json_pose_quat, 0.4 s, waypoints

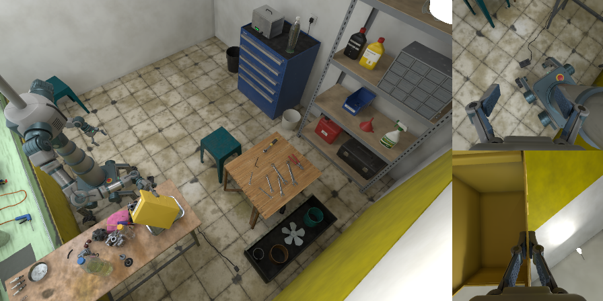R 528 -577 915, 50 -86 13, 67 48 57, 2. L 187 123 713, 40 -28 -87, -59 -80 -1, 96. Base. Camera 734 -1246 2302, 18 51 -84, 94 -33 0
{"right": {"position": [0.528, -0.577, 0.915], "rotation": [0.733, 0.485, 0.447, -0.164], "gripper": 0.002}, "left": {"position": [0.187, 0.123, 0.713], "rotation": [0.073, 0.919, -0.304, 0.239], "gripper": 0.096}, "base": [0.000, 0.000, 0.000]}

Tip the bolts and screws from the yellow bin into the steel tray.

{"right": {"position": [0.528, -0.578, 0.917], "rotation": [0.735, 0.482, 0.447, -0.166], "gripper": 0.000}, "left": {"position": [0.186, 0.123, 0.713], "rotation": [0.073, 0.919, -0.304, 0.240]}}
